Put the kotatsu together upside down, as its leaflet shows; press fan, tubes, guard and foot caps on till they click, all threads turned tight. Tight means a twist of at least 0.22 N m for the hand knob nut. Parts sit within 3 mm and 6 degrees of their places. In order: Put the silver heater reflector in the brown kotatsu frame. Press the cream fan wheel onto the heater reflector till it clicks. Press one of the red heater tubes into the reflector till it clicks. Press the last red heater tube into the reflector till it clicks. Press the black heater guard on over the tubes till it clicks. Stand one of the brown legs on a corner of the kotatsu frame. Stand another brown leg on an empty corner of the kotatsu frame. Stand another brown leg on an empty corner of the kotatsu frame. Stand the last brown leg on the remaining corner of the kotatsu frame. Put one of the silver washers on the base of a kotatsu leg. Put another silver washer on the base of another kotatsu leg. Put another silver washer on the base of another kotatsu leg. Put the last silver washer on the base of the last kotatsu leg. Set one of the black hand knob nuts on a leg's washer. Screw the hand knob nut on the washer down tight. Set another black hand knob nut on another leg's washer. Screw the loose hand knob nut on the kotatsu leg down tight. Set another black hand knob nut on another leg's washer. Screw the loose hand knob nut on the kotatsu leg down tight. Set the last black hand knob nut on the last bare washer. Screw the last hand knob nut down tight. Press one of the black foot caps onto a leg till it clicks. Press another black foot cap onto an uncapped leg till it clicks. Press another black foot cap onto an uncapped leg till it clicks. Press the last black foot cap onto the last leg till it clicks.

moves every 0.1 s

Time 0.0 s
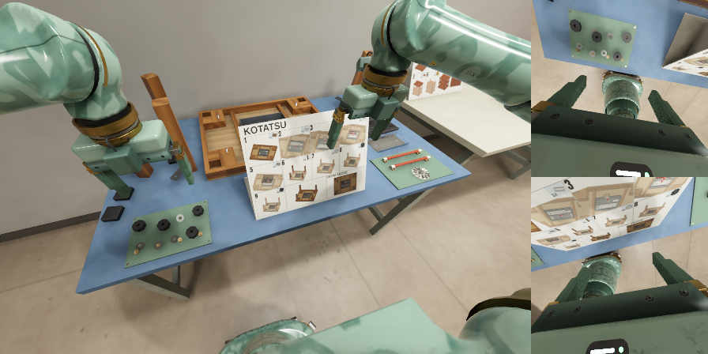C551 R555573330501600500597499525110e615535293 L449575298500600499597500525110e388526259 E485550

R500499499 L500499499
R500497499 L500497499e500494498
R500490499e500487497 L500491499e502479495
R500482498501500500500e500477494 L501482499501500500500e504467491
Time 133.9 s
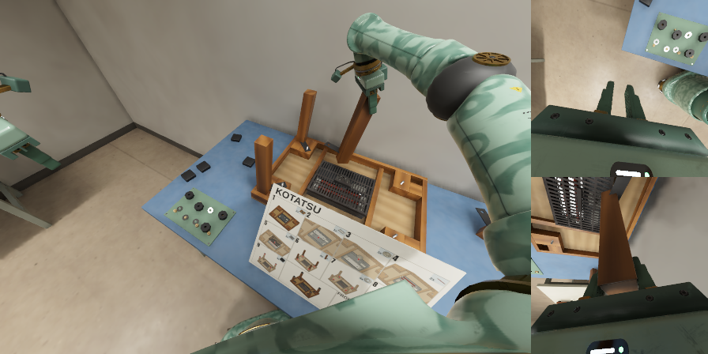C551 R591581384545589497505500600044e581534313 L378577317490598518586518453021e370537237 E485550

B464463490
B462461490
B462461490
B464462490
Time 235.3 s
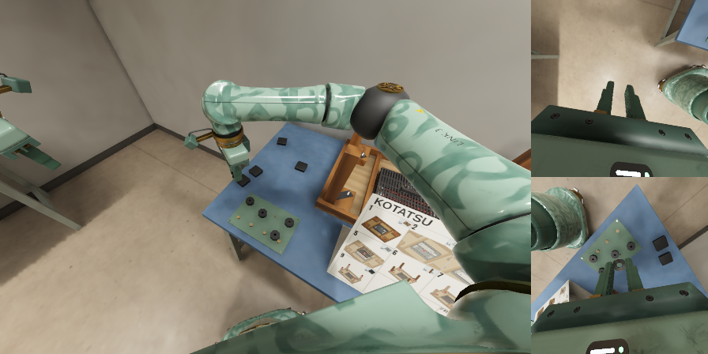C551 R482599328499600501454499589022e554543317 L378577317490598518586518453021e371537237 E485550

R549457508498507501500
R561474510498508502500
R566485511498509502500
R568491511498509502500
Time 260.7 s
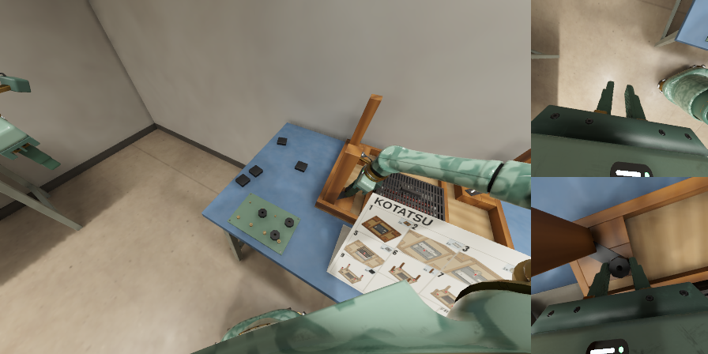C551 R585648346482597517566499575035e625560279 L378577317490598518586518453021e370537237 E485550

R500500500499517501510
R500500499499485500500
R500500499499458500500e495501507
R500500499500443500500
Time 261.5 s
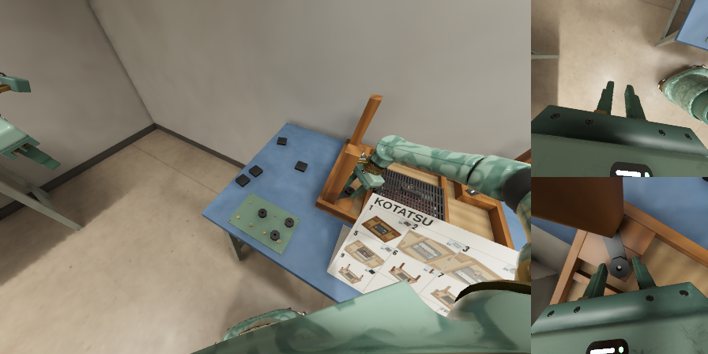C551 R585648345475597493472500596045e618564286 L378577317490598518586518453021e370537237 E485550

R501500499501438500500
R501500498501438500500e480505517
R501500498501438500500
R500499500500455500500
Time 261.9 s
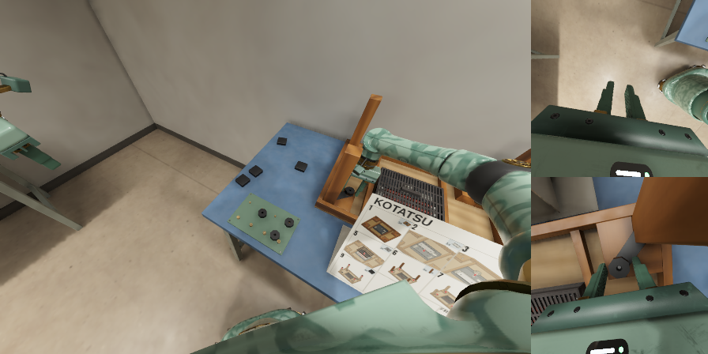C551 R585648345490597476408499538045e610568293 L378577317490598518586518453021e370537237 E485550

R500500500500480500484
R500499500500513499500
R499500500500542500500
R499500500500559500500
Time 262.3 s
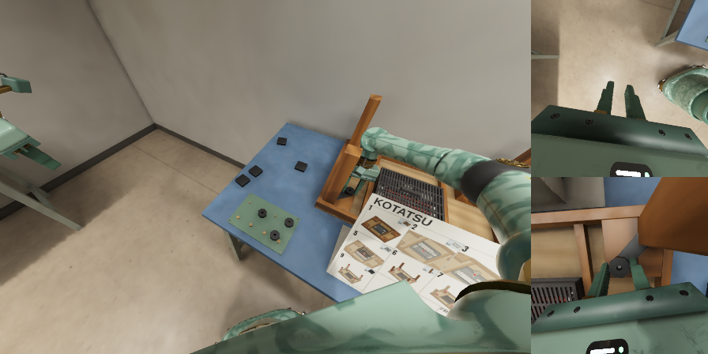C551 R585648345488597477412500547035e610568293 L378577317490598518586518453021e370537237 E485550

R499500500500562499500
R499499501500563500490
R499499501499562500500e520487483
R500500501499562500500
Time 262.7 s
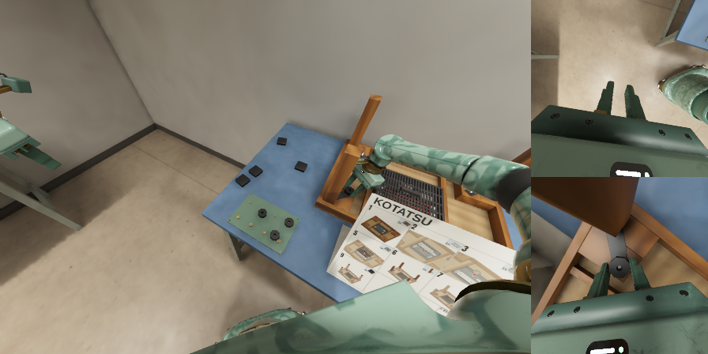C551 R585648345475597496482499598035e619564285 L378577317490598518586518453021e370537237 E485550

R500500501499562500500
R500500501499561500500
R501500500499559500500
R500500500499545501500
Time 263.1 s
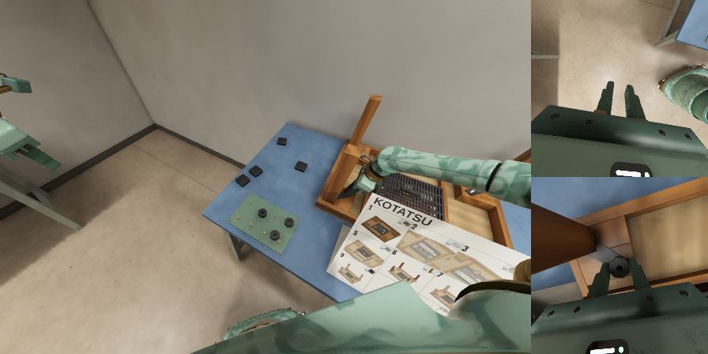C551 R585648346481597517564499577035e624560280 L378577317490598518586518453021e370537237 E485550

R500500500499522501500
hold
hold
R500499500500496501510
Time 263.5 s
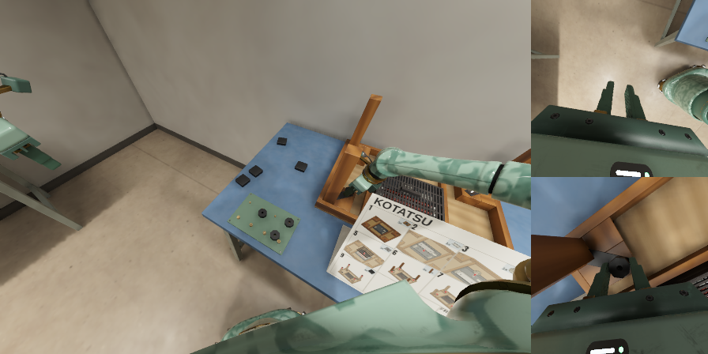C551 R585648346485597520578499563035e625560279 L378577317490598518586518453021e370537237 E485550

R499500499499476500500
R500500499499454500500
R499500499500442501500
R500499498500438501500
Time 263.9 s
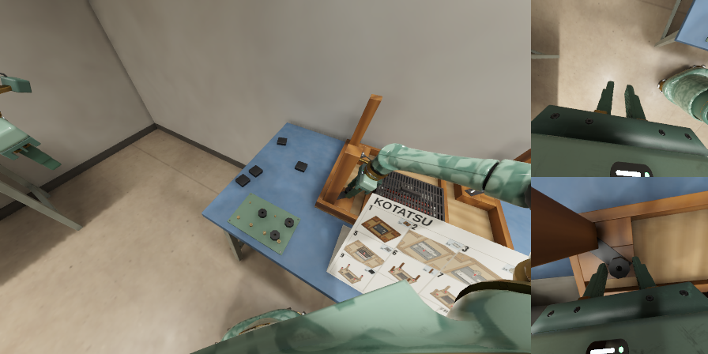C551 R585648345476597508534500594045e623561281 L378577317490598518586518453021e370537237 E485550

R500499498500437500500e484508517
R500499499501438500500
R500499499501437501500
R501500498500437500500
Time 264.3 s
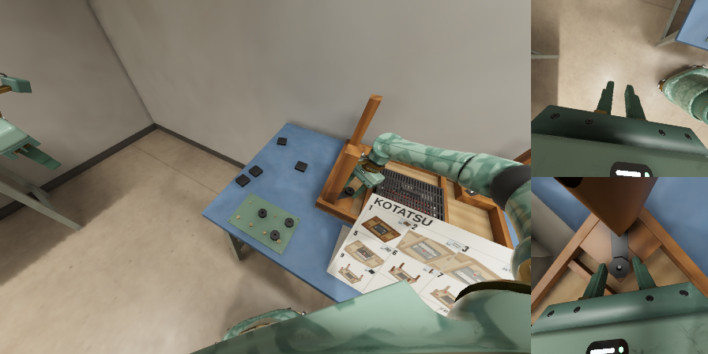C551 R585648345478597487448500585045e616565288 L378577317490598518586518453021e370537237 E485550

R501500499500437500500
R501500500501441500500
R501500500501461500500
R500500499500486499484
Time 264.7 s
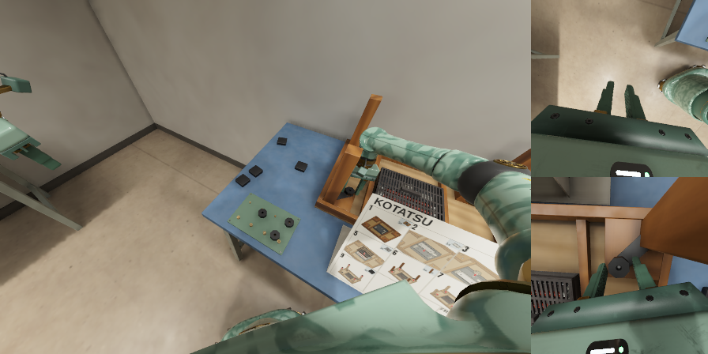C551 R585648345493597475403499524045e609569293 L378577317490598518586518453021e370537237 E485550

R500500499500519499500e505495499
R499500500500546500500
R499500500500560500500
R499500500499563500500
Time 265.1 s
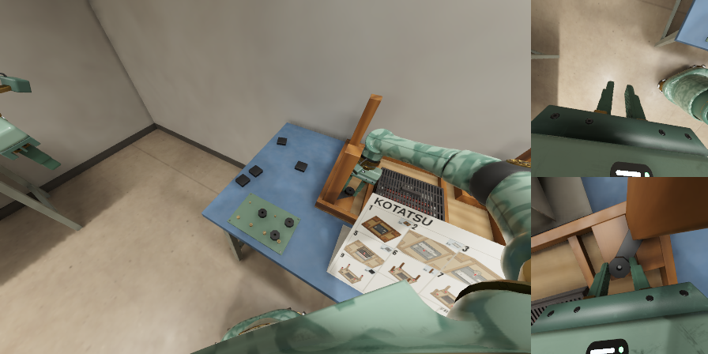C551 R585648345483597482427500568035e613566291 L378577317490598518586518453021e370537237 E485550

R499499501499563500490
R499500501499563500500
R499500501499562500500
R500500501499562500500
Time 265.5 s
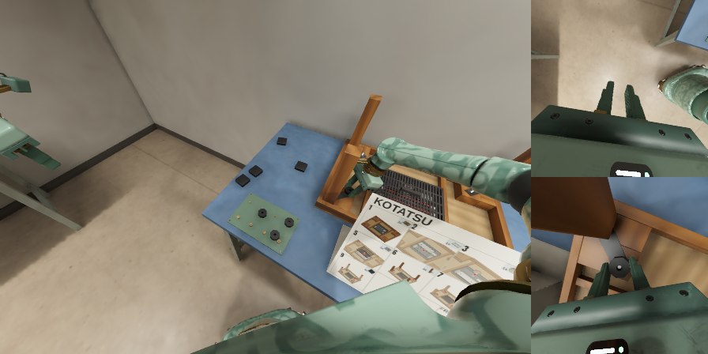C551 R585648345475597502508499600034e621563283 L378577317490598518586518453021e370537237 E485550

R500500501499562500500
R501500500499559500504
R500499500499541500500e504492497
R500499499499516500513
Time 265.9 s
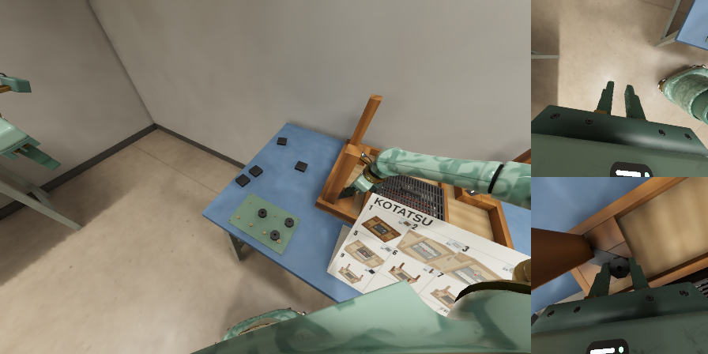C551 R585648346484597520575499566033e624559279 L378577317490598518586518453021e370537237 E485550

R499499499499485500500
R501500498500458500500
R500500499500443501500
R500500499500438501500
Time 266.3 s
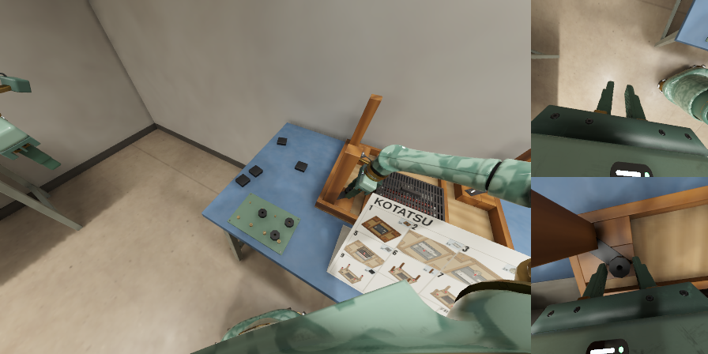C551 R585648345477597510538500593046e623560281 L378577317490598518586518453021e370537237 E485550

R499500499500438500500
R500499499500437500500
R500499498500437500500
R501500498501437500500e480507518
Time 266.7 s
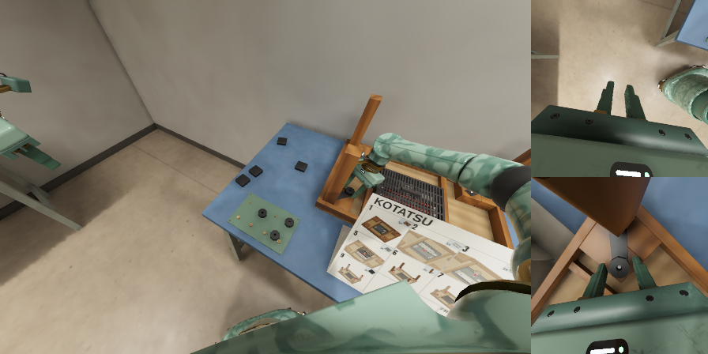C551 R585648345478597487452500587046e616566288 L378577317490598518586518453021e370537237 E485550

R501500499501438500500
R501499499500438500500
R501500499500456500500
R500500500500481500483
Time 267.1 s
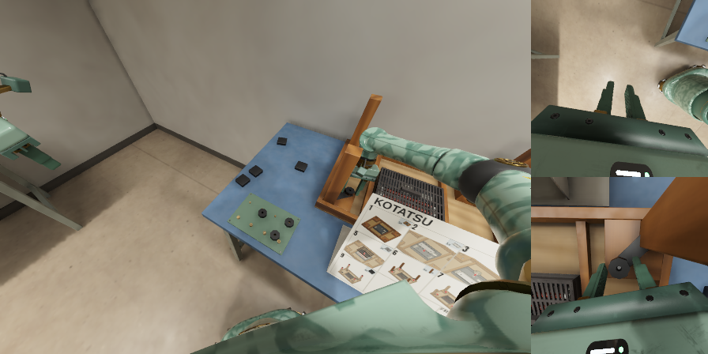C551 R585648344493597475403500525046e609568294 L378577317490598518586518453021e370537237 E485550

R500500500500513500500
R499499500500541500500
R499499501500558499500
R499499501500563499500e521489484
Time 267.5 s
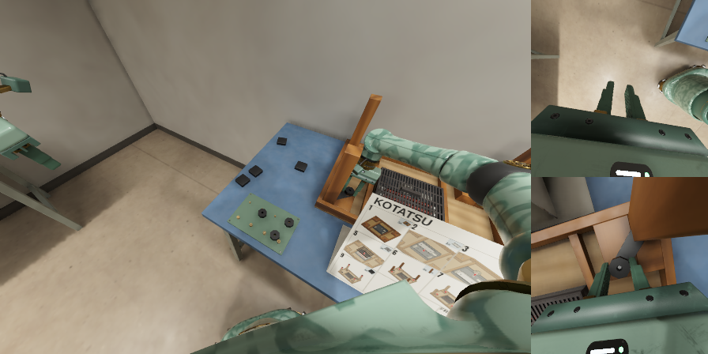C551 R585648345483597480424500565034e612567291 L378577317490598518586518453021e370537237 E485550

R499499501500563500491
R500499501500563500500
R500499501500563500500
R500499501499562500500
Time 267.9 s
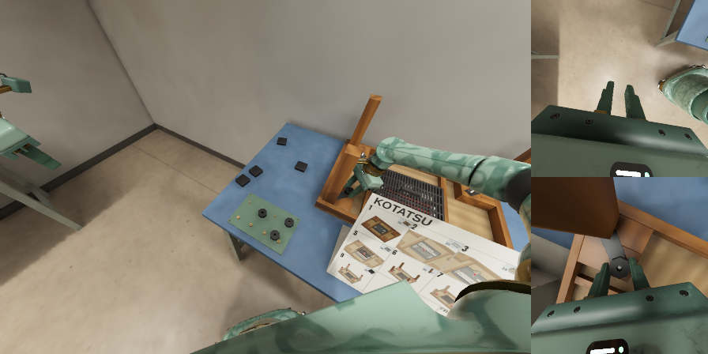C551 R585649345475597498492500600034e621563284 L378577317490598518586518453021e370537237 E485550

R501499501499562500500
R501499500499560500500
R501499500500545500500
R500499499500522500500
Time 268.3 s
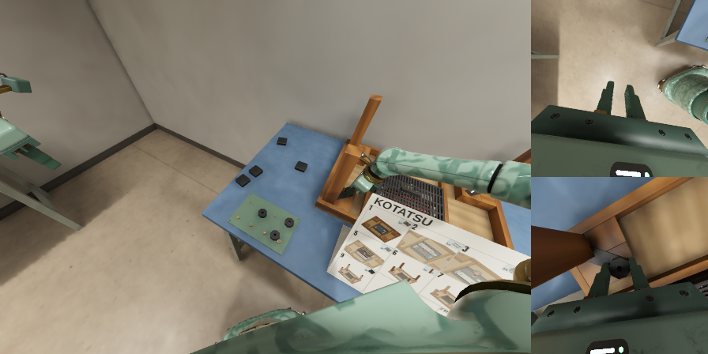C551 R585648346484597519574499567034e624560279 L378577317490598518586518453021e370537237 E485550

hold
hold
R500499499499496500512
R500499499499476500500
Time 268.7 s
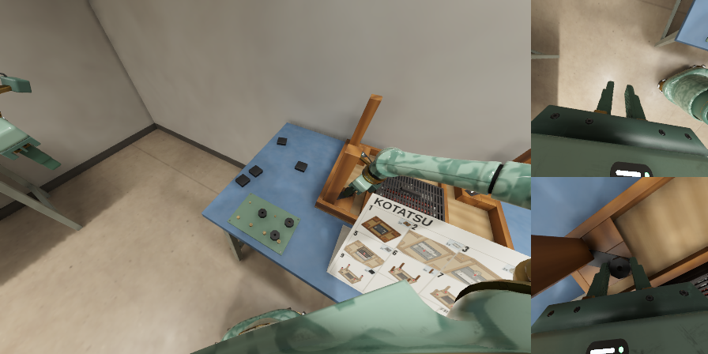C551 R585648345484597519576500565046e624560279 L378577317490598518586518453021e370537237 E485550

R500500499500454500500
R499500499500441501500
R499500499500438501500e487507515
R500499499500437501500
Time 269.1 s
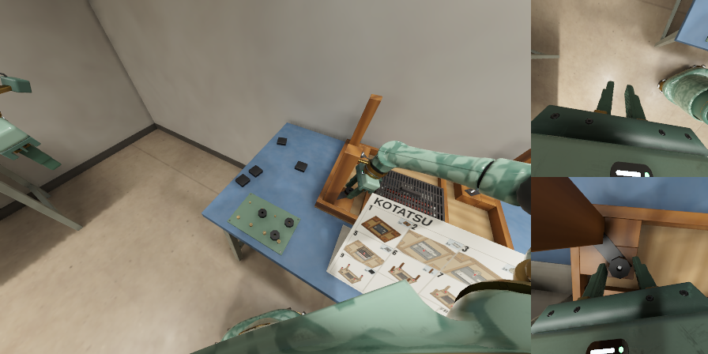C551 R585649345475597503512500599046e621562283 L378577317490598518586518453021e370537237 E485550

R500499499501438500500
R500499498501438500500
R501500499501437500500
R501500499500438500500
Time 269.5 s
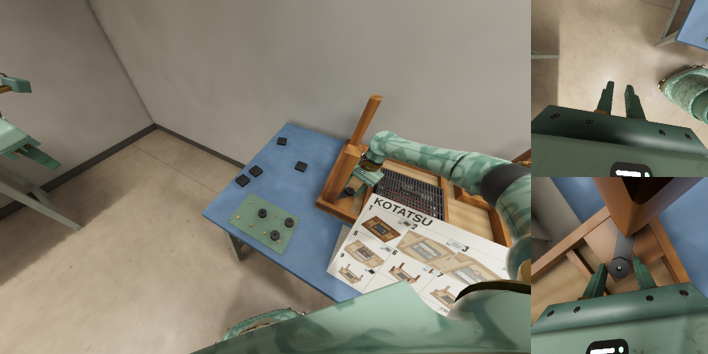C551 R585648345481597482430500572046e613566290 L378577317490598518586518453021e370537237 E485550

R501500499500440500500
R501499499500460500500
R501500499500486499483e497498504
R500500500500519499500
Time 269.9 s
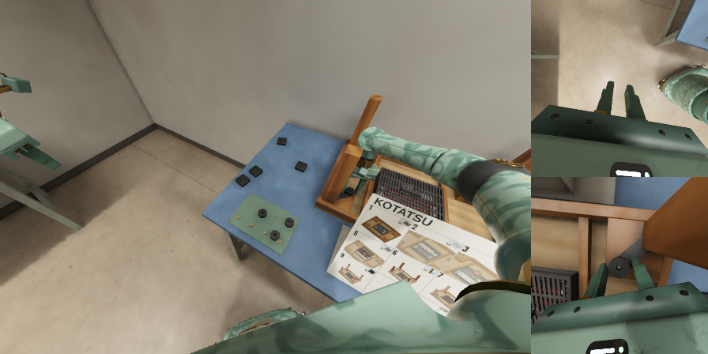C551 R585648345494596474403500522035e608568294 L378577317490598518586518453021e370537237 E485550

R499500500500546500500
R499500501500560500500
R499500501500562499500
R499500501500562499490
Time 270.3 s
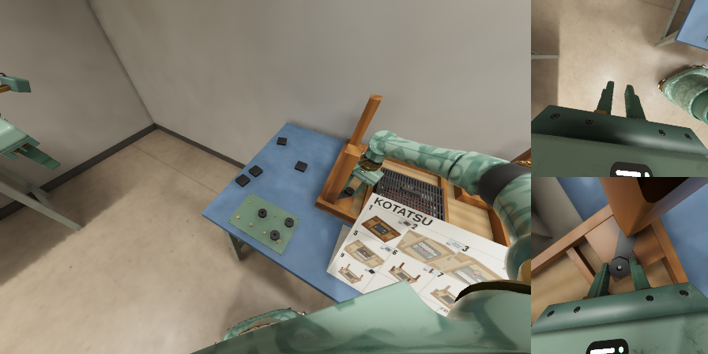C551 R585648345479597486444500583035e615566289 L378577317490598518586518453021e370537237 E485550

R500500501500562500500
R500500501500563500500e518486484
R500500501500562500500
R500500501499561500500
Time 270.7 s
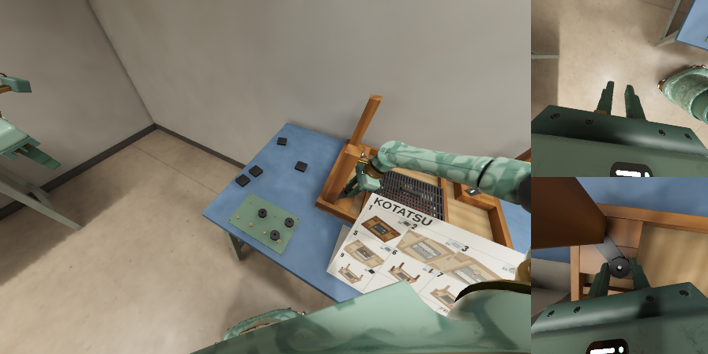C551 R585648346476597508530499595035e622561282 L378577317490598518586518453021e370537237 E485550

R500500500499559500500
R500500500500541500500
R500500500500515501511
R499500499499484501500
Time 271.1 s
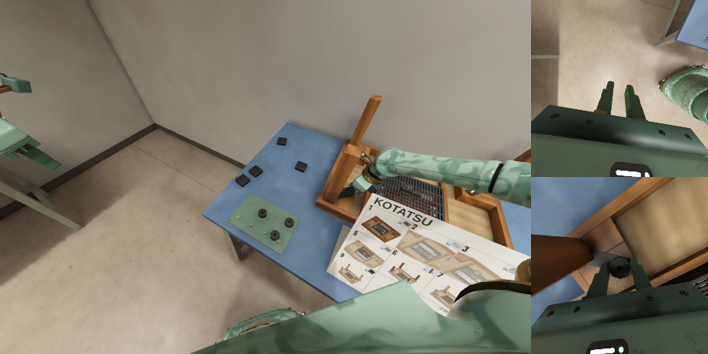C551 R585648346484597520577500564045e624559280 L378577317490598518586518453021e370537237 E485550

R500500499499458500500
R500500499500443500500
R500500499501439501500
R500499498501437501500
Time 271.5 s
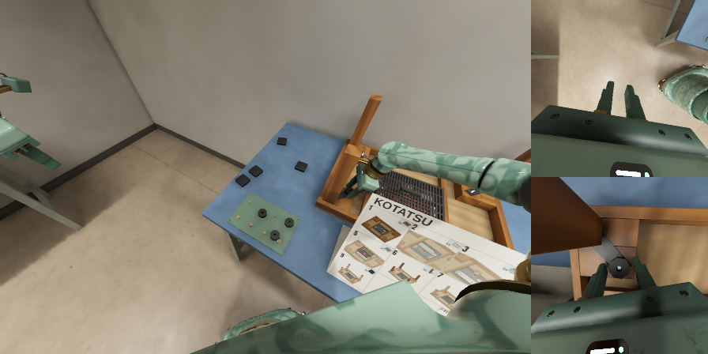C551 R585649345475597504517500599045e621562283 L378577317490598518586518453021e370537237 E485550

R500499498500437500500e481509520
R500499499500438500500
R500499499501438500500
R501500499501438500500
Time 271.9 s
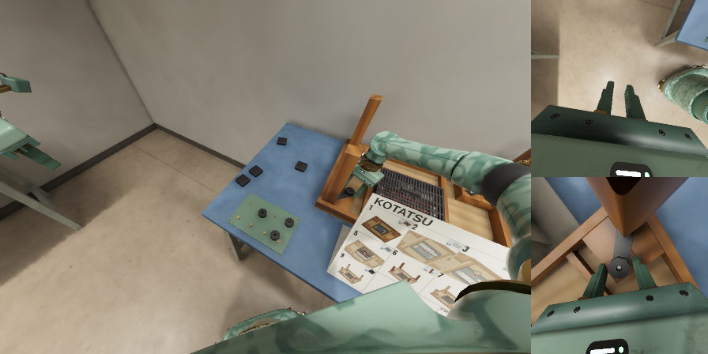C551 R585648345480597483434500575045e614566290 L378577317490598518586518453021e370537237 E485550

R501500499501437500500
R501500499500455500500
R500499500500480500483
R500499500500513499500
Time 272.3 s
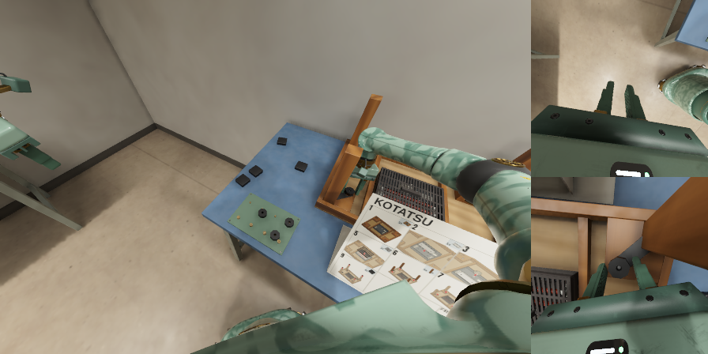C551 R585648344494596474403500522045e608568294 L378577317490598518586518453021e370537237 E485550

R500500500500542499500e511494493
R498500500500559500500
R499500500500563500500
R499500501500563500500
